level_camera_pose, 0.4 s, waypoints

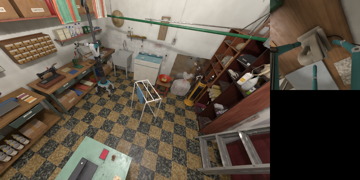R -1461 1114 2507, 2 100 1, -18 0 98, 113, tips 0 -59 200, 62 36 200, -50 29 200. Base. Camera 2116, 3 70 71, 100 -5 0
R135778877502600501482500598113t500500500i500500500m500500500 B500500500

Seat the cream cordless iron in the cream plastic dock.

R135778877502600501482500598108i493496500
